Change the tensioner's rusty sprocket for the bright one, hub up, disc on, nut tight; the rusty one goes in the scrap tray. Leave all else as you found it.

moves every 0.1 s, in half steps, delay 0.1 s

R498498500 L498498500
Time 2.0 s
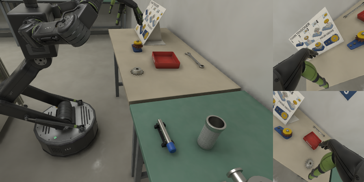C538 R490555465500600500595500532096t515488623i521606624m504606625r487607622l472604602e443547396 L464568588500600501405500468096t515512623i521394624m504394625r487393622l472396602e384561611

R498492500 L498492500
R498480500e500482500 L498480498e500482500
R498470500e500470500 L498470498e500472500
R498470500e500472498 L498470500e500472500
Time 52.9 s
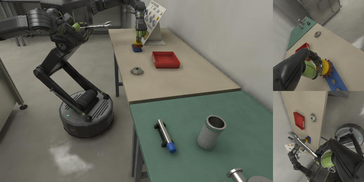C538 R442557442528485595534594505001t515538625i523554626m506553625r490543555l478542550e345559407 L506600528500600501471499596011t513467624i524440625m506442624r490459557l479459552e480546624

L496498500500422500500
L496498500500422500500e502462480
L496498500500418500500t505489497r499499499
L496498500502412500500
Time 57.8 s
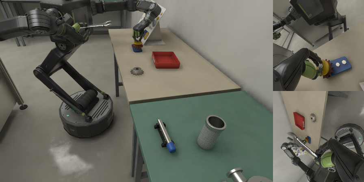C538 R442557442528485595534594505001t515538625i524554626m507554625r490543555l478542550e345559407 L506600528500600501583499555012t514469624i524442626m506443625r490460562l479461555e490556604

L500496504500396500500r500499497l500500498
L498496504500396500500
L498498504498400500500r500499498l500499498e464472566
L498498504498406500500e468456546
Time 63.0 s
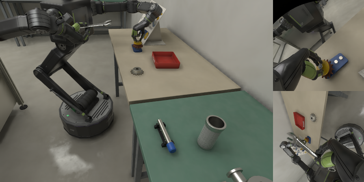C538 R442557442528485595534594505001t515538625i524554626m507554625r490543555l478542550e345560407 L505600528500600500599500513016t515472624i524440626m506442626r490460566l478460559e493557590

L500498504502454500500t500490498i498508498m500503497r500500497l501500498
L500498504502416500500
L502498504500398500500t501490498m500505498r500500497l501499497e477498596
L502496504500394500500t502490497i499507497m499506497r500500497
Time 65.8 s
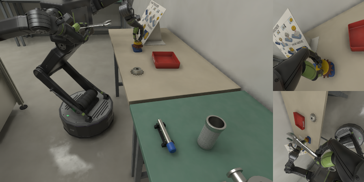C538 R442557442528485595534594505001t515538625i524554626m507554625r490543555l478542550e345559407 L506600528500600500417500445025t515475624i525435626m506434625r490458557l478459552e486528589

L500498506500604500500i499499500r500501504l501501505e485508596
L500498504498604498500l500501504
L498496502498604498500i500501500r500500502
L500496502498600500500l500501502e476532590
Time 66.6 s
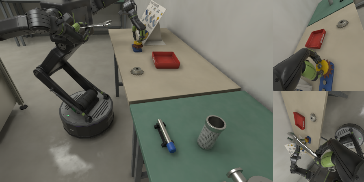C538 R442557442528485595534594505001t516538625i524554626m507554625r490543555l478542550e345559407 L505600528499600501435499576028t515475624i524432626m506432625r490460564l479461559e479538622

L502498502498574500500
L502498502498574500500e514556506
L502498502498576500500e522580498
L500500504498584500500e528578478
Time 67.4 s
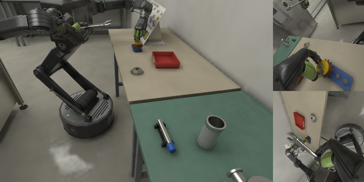C538 R442557442528485595534594505001t516538625i524554626m507554625r490543555l478542550e345559407 L506599528500600500552500585028t515475624i524432626m506432625r491460566l479461559e488557611

L498500500500606500500e529496402
L500500502500602498500t500496501i500506500m500505500e521480404
L500498502500598496500
L498498504502578498500t500496500i500506500m500505500
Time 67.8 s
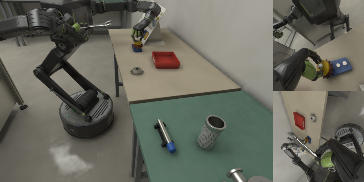C538 R442557442528485595534594505001t516538625i524554626m507554625r490543555l478542550e345560407 L506600528499600499597501525024t515473625i524435626m506434626r491460566l479461559e493556591

L500498504502542498500t500494500i500506500m500505500
L500500504502516498500t500494500i500506500m500505500
Lt500500499i500501500m500505500
Lt500496499i499504499m500501499
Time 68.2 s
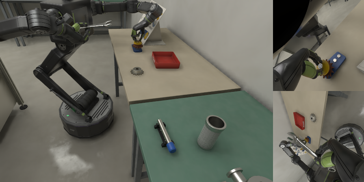C538 R442557442528485595534594505001t516538625i524554626m507554625r490543555l478542550e345560407 L505600528499600500600501497015t515470625i525440626m506440626r491460566l479461559e493556586

Lt501490497i499505498m500503498r500500499l500500499
Lt501487497i499507498m500504498r500500497l500500497
L500498502500476498500t501489497
L500498502500432500500r500500497l501500497e494496558
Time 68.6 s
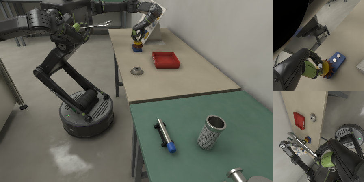C538 R442557442528485595534594505001t516538625i524554626m507554625r490543555l478542550e345560407 L506600528500600501600500503013t515468624i525440626m506440625r491460563l479461557e493556588

L500496504500400500500r499500497l501499498
L500496504500390500500l501499498
L498496504500388500500t503489497i498508497r500500497l500500498e471494602
L498496502500386500500t504488497i497509497m500505498l500500498
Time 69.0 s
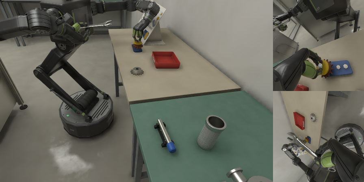C538 R442557442528485595534594505001t516538625i524554626m507554625r490543555l478542550e345559407 L506600528500600501569499572012t513468624i525440626m506440625r490460560l479460554e489555607

L500496502498392500500t504487496m499506497r500499497l500500498
L500496502498398500500l500499498e464472568
L498498502498406500500t504486496m500505498
L498498502498414500500r500499499l500499499e474460532
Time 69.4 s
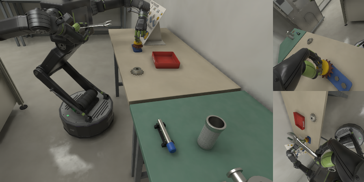C538 R442557442528485595534594505001t516538625i524554626m507554625r490543555l478542550e345559407 L506600528500600501501499600012t514468624i524440626m506441625r490459557l479459552e482550622

L498498502500420500500
L498498502500422500500
L498498502500420500500r499499499l500499499e496466492
L498498502500420500500
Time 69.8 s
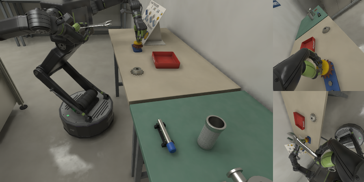C538 R442557442528485595534594505001t516538625i524554626m507554625r490543555l478542550e345559407 L506600528500600500445500584012t514468624i524440626m506441625r490458557l478459551e479543624

L498500502502416500500e512464460
L498500502502408502500
L498500500502400502500
L498500500502392500500e529464400
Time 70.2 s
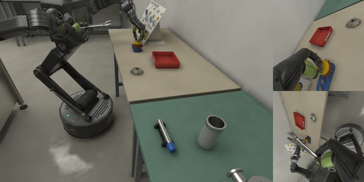C538 R442557442528485595534594505001t516538625i524554626m507554625r490543555l478542550e345559407 L506599528499600499405499532012t514467624i524440626m506441625r490458556l478458551e483536613

L498502500502388500500
L498502500502386502500t506487496i498510497r500499500e521478386
L498502500502388502500
L496502500504388502500e503480394
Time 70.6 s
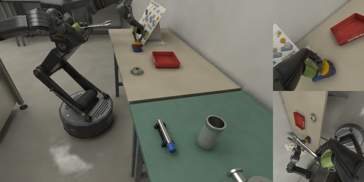C538 R442557442528485595534594505001t516538625i524554626m507554625r490543555l478542550e345559407 L506599528500600498412500452012t514468624i524440626m506441625r490457556l478458551e487531591

L496502500504402502500t504491498i499506498m500503499e487464406
L498502500502444502500t500498500i500502500m500501500
L498500500500488502500t500502500i500499500m500498500
L498502502500518502500t500504500i499497500m500497500e498494504
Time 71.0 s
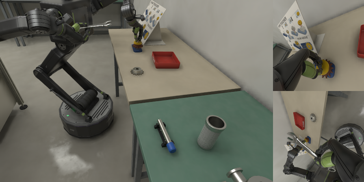C538 R442557442528485595534594505001t516538625i524554626m507554625r490543555l478542550e345559407 L506599528501600499441500419014t513468624i525439627m506439625r490457556l478458551e485527580

L498502502502538502500t500507500i499491500m500494500r500501501l500500501
L498500502500566500500t501507500i500491499m500492500r500502504l500502504
L498498502500590500500t501503500i500495499r500501504l501503504e494496570
Rt501512496i498489496m499497499 L498496504500602500500i500500499m500498500r500501503l501501503
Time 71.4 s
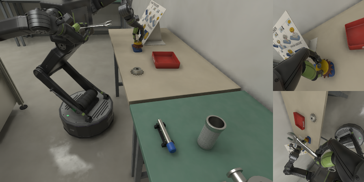C538 R442557442528485595534594505001t516538625i524554626m507554625r490543555l478542550e345559407 L506600528500600500411500454029t514475624i524430626m506432625r490459559l478460554e484525589

L500496504498602500500t501499500r500502504e487510596
L500496504498602500500l500500502
L500498502498600498500r500501503e481528598
L500498502498600498500r500500502
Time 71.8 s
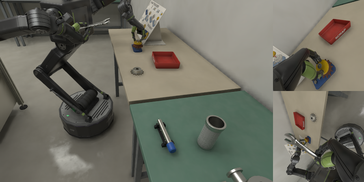C538 R442557442528485595534594505001t515538625i525554626m506555626r490543555l478542550e345559407 L505600528499600500404499528028t515474624i524432625m506432625r490460563l478460556e481529609

L500498502498596500500r500500502l500500502
L502498502498586500500e484528554
L502496502498576500500r500499502
L502496502498572500500l501500501
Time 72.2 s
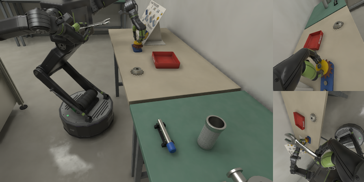C538 R442557442528485595534594505001t515538625i525554626m506555626r490543555l478542550e345559407 L505599528500600501441499581028t515474624i524432625m506432625r490460565l478460558e478535621

L502498502498572500500e508552516
L502498502498572500500e516570510
L502500504500578500500l500501501e524582494
Rt503512496m500496498 L500500504500590500500e530578474
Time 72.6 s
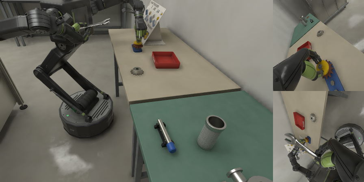C538 R442557442528485595534594505001t515538625i525554626m506555626r490543555l478542550e345559407 L506599528500600501491499600028t515474624i524432625m506432625r490460566l479461559e481549623

L500500504498598500500
L500498502498600498500
L498498500498602498500
L498498500500602500500e532506412
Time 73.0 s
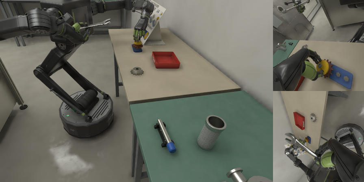C538 R442557442528485595534594505001t515538625i525554626m507555626r490543555l478542550e345559407 L506599528500600500560500580028t515474624i524432625m506432625r490460566l478461560e488558611

Re500504500 L498500500500602498500t500495500i500505500m500505500
L500500502500598498500e521492408
L500500502500580498500t500495500i500505500m500505500
L498496502502546498500t500501500i500505500m500505500
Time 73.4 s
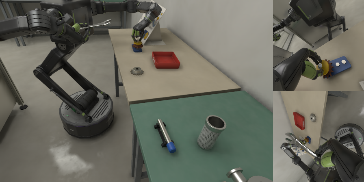C538 R442557442528485595534594505001t516538625i525554626m507555626r490543555l478542550e345559407 L506600528499600499597501523019t515471625i524436625m506437625r490460566l478461560e493557593

L498498504502518498500t500501500i500505500m500505500
Li500505500m500505500
Li499506500m500505500
Lt500497499i499502499m500501499
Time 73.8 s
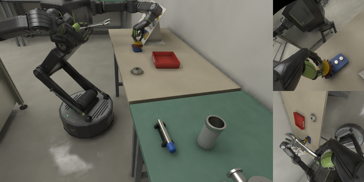C538 R442557442528485595534594505001t516538625i525554626m507555626r490543555l478542550e345559407 L505599528500600500599500515016t515472625i524441626m506442626r490460566l478461560e493557591

Lt501492498i499503498m500503498r500500498l501499499
L502500502500480500500t501487497i499505498m500505497r500500497l501500497
L500498502500442500500t501487497i499507498m499506497l501499497
L500498504500410500500m499507497r500500497e484498584
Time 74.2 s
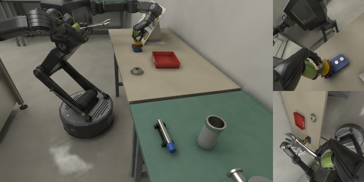C538 R442557442528485595534594505001t516538625i525554626m507555626r490543555l478542550e345559407 L506600528500600500594500534013t515469624i524441626m506442625r490460564l479461557e492558595

L498498504500398500500i498508497r500500497l501500498
L498498504500394500500m500506498l500500498
L500498504500396500500r500500497l500500498e466486586
L500498504500400500500
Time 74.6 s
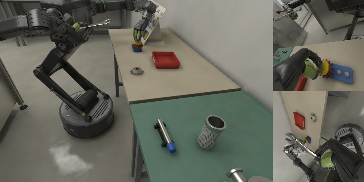C538 R442557442528485595534594505001t516538625i525554626m507555626r490543555l478542550e345559407 L506600528500600501545499589012t514469624i524441625m506442625r490460561l479460555e487556614

L498498504500402500500t503489497r500499497l500499498
L498498504498408500500e470464546
L498498504498414500500
L498500502500420500500r500499498l500499498
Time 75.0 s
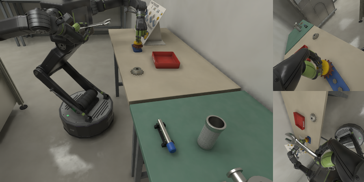C538 R442557442528485595534594505001t516538625i525554626m507555626r490543555l478542550e345559407 L506600528500600500479500598012t514469624i524441625m506443625r490459558l478459553e481549624

L498500502500420500500
L496500502500418500500e500462484
L496500502500416500500t502488497r499499499
L496500502502410500500
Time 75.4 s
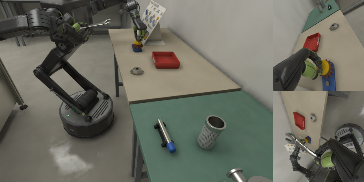C538 R442557442528485595534594505001t516538625i525554626m507555626r490543555l478542550e345559407 L506599528499600499427500569012t514469624i524441625m506443625r490458557l478458551e480543622

Rt503512496i496489495 L496502502502404500500e526468430
L496502500502400500500
L496502500502398500500e529472402
L498502500502396502500
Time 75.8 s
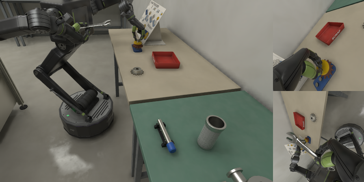C538 R442557442528485595534594505001t516538625i524554626m507555625r490543555l478542550e345559407 L506599528500600499400500503012t514469624i524441625m506443625r489458556l478458551e486537606

L498502500502396502500e519484398
L496502500504396502500e509478398
L496502500504402500500t503490497i499506498m500504498e493458402
L496502500502436500500t501496499i500502499m500502499e488462434
